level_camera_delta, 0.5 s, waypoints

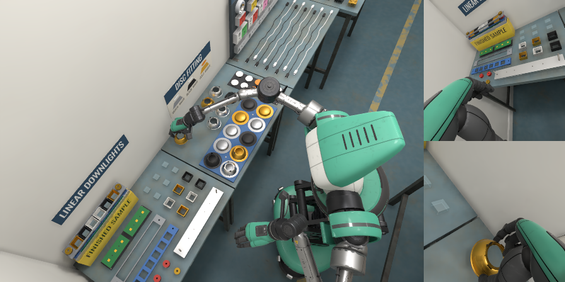R -242 1260 748, 0 100 0, -98 0 17, 40, tips 15 8 124, 16 83 125, 6 44 68, -9 40 60, -21 40 54. L 79 1081 229, 0 100 0, 100 0 -2, 96, tips 15 12 123, 21 -106 124, 4 -106 125, -13 -107 122, -28 -104 102. Base. Camera 1318, -6 87 49, 100 7 0

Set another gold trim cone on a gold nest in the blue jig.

R608490546500497500484t501512500i501490499m500500496r499502496l500501497 L501500500500500500500 B500500500
